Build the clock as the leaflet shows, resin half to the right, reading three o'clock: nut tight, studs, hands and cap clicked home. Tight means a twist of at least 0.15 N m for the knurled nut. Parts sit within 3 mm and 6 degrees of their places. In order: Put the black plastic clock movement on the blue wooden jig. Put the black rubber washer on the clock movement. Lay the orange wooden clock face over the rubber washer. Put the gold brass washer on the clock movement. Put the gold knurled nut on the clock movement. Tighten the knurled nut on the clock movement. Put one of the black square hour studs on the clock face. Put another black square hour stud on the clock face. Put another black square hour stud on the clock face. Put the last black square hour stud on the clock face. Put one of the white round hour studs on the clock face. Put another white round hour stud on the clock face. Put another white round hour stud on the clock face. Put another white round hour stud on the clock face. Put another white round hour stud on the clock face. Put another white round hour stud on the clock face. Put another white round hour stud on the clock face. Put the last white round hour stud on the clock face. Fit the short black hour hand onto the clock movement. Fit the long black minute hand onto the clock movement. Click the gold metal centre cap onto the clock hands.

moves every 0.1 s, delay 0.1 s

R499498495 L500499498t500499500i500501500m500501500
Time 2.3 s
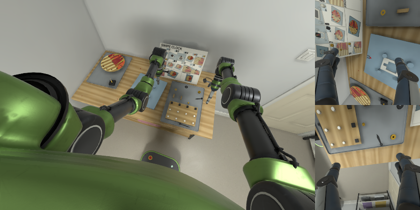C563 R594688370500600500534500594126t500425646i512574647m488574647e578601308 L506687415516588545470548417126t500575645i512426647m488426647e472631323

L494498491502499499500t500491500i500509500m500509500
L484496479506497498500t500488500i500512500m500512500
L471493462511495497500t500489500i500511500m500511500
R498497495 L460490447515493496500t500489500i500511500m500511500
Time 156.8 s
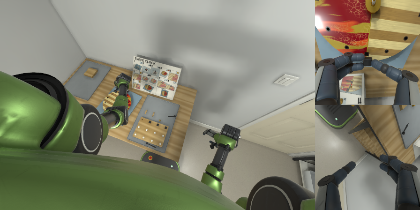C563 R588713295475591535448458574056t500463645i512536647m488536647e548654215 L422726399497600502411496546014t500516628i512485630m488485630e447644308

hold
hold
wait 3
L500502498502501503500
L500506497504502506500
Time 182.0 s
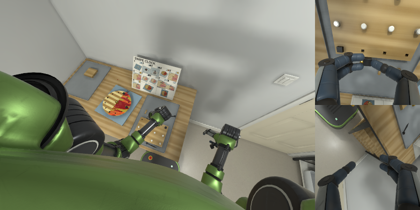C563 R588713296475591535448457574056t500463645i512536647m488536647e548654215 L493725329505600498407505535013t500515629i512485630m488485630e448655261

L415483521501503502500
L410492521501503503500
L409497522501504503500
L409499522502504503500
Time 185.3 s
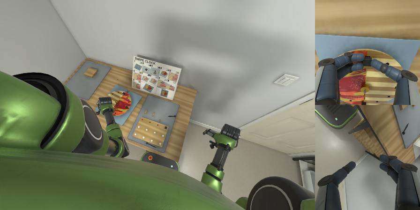C563 R588713296475591534448458574056t500463645i512536647m488536647e549654215 L397730353500600500413500550013t500515629i512485630m488485630e449655269

L500504499
hold
hold
hold
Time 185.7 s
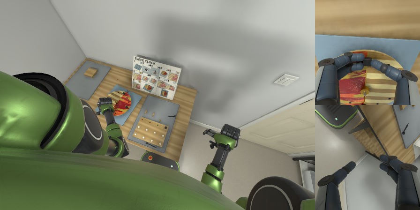C563 R588713296475591534448458574056t500463645i512536647m488536647e549654215 L397732353500600500413500550013t500515629i512485630m488485630e449655269

L500502499
L500504499t500495497i500503499m500504499
L500505499
L500504499
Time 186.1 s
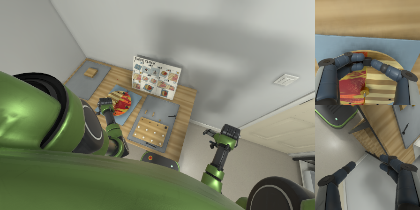C563 R588713296475591535448458574056t500463645i512536647m488536647e548654215 L397732353500600500413500550013t500515628i512485630m488485630e449655269

L500503499
hold
L500500498
L500498498
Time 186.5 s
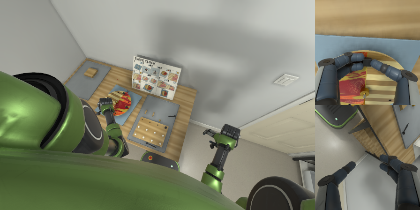C563 R588713296475591535448458574056t500463645i512536647m488536647e548654216 L397733353500600500413500550013t500515628i512485630m488485630e449655270

L500496498
L500495499
hold
hold
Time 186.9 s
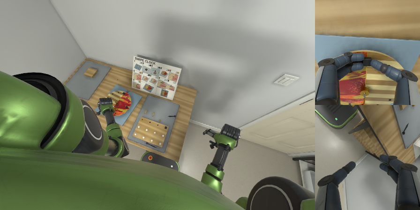C563 R589713296475591534448458574056t500463645i512536647m488536647e549654215 L397732353500600500413500550013t500515628i512485631m488485631e449655269

hold
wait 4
L500500499t500498499i500502499m500502499
L500502498t500501500i500501500m500501500
Lt500502500i500498500m500498500
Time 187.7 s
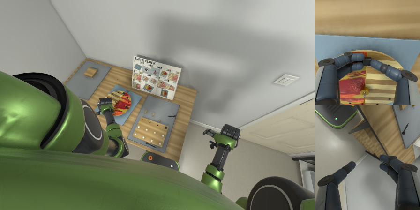C563 R588713296475591534448458574056t500463645i512536647m488536647e549654215 L397732353500600500413500550013t500515628i512485631m488485631e449655269

L500501499t500503500i500497500m500497500
L500500499t500504500i500495500m500496500
L500499499t500507501i500493500m500493500
L500496499
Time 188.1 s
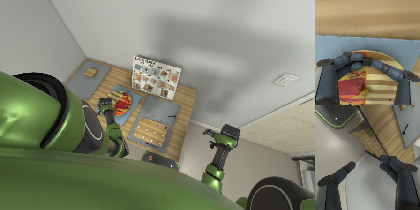C563 R588713296475591535448458574056t500463645i512536647m488536647e548654215 L397733353500600500413500550019t500518628i512482631m488482631e449655269

L500492499m500497500
L500485499
L501478498m500500499
L505471497
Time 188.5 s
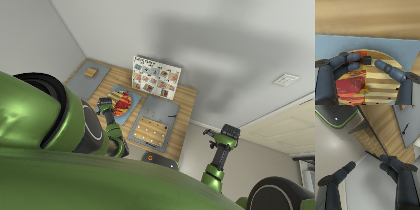C563 R588713296475591534448458574056t500463645i512536647m488536647e549654215 L397731353500600500413500550029t500523629i512477631m488477631e449655269

L514467495
L535474490500499499500
L556484484500498499500
L574493479500497499500
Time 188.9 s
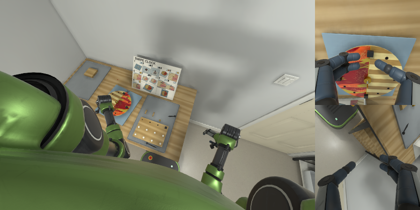C563 R589713296475591534448458574056t500463645i512536647m488536647e549654215 L401722352500600500413500550029t500524629i512477631m488477630e451655265

L582497476500496499500
L585498475499496499500
L586499475499496498500
L586500475499496498500
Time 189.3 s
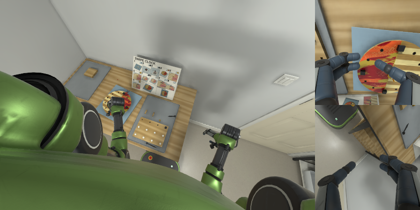C563 R588713296475591534448458574056t500463645i512536647m488536647e548654216 L424720346500600500412500547029t500524629i512477631m488477630e453654253

L586500475
L586501475499497498500
L587500475499497498500
L587500475499496498500
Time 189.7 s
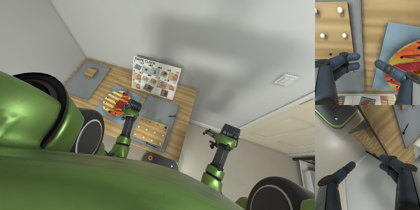C563 R588713296475591534448458574056t500463645i512536647m488536647e548654216 L451720339501600499410501543029t500524629i512477631m488477630e448654248

L587500475499496498500
L588500475499496498500
L588500475499496497500
L588500475
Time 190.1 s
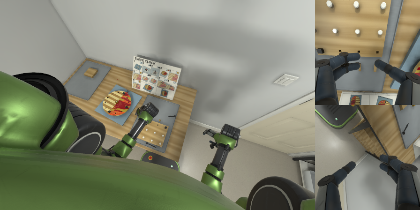C563 R588713296475591534448458574056t500463645i512536647m488536647e548654216 L477720332502600499408502540029t500524629i512477631m488477630e444654254

L586502475499497498500
L578511478499497498500
L566521481498497498500
L546527486
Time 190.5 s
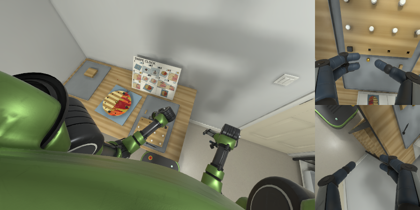C563 R588713296475591534448458574056t500463645i512536647m488536647e548654216 L503721324503600500407503537029t500524629i512477631m488477630e451655264

L528526491499498498500
L513519495
hold
hold
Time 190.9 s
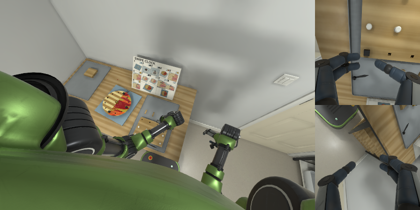C563 R588713296475591534448458574056t500463645i512536647m488536647e548654215 L515729321504600499406504534029t500524629i512477631m488477630e458655269

hold
hold
hold
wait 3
L500509500
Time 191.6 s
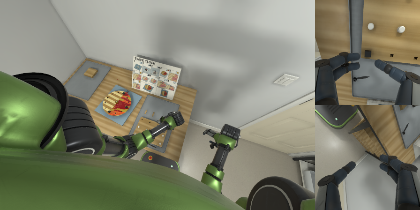C563 R588713296475591535448458574056t500463645i512536647m488536647e548654215 L515730321505600498406505534029t500524629i512477631m488477630e459655269

L500518500
L500524500499500501500
L500524500
L500520500
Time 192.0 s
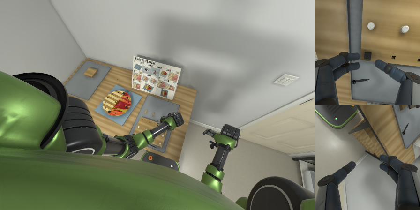C563 R588713296475591535448458574056t500463645i512536647m488536647e548654216 L516734321505600498406505534029t500524629i512477631m488477630e460654270

L500516500
L499510499
hold
hold
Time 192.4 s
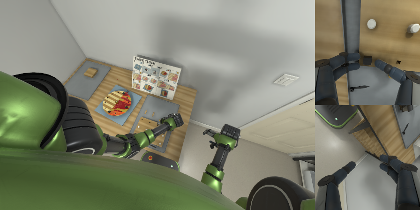C563 R588713296475591535448458574056t500463645i512536647m488536647e548654215 L516740321504600497406505534029t500523629i512477631m488477630e462654271

Lt500501501
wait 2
Lt500496501i500505500m500505500
hold
L499500499i500505500
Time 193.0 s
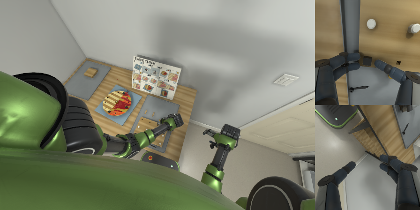C563 R588713296475591535448458574056t500463645i512536647m488536647e548654216 L516740321504600498406504534028t500523629i512477631m488478630e462654272

Lt500496501i500505500m500505500
Lt500496501i500505500m500505500
Lt500496501i500505500m500505500
Lt500496500i500502499m500505500
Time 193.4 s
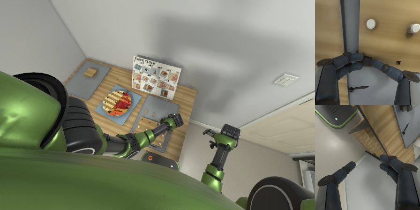C563 R588713296475591535448458574056t500463645i512536647m488536647e548654216 L516740321504600498406505534016t500517629i512483631m488484630e462654272

Lt500499499m500501499
Lt500497498i500503498m500502498
Lt500495497i500505498m500503498
Li500504498
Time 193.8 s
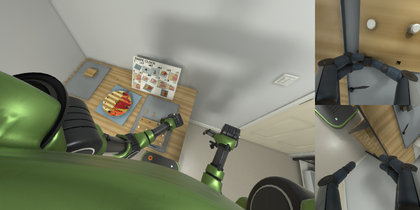C563 R588713296475591535448457574056t500463645i512536647m488536647e548654216 L516740321504600498406505534014t500516629i512484631m488485631e462654272

Li500504498m500504498
Li500504498
hold
hold
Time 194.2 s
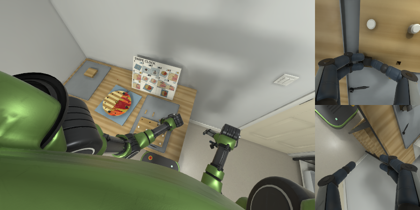C563 R588713296475591535448457574056t500463645i512536647m488536647e548654215 L516740321504600498406505534013t500515629i512485630m488485630e462654272

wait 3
L499499499
L499497499
L499494499
L499491499
L499488499
L499485499
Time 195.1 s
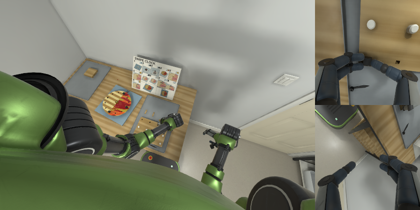C563 R588713296475591535448458574056t500463645i512536647m488536647e548654215 L516739321504600498406505534013t500515629i512485630m488485630e462654271

L499481500
L498477501
L490471505501501500500
L478463511
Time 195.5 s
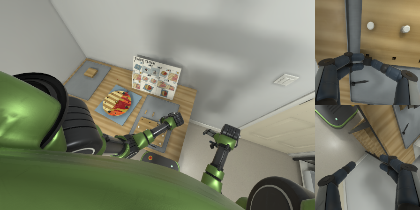C563 R588713296475591535448457574056t500463645i512536647m488536647e548654215 L515734321504600498406505534013t500515629i512485630m488485630e460654270

L461460519501502500500
L445462528501502501500
L431471534
L423482539501502502500
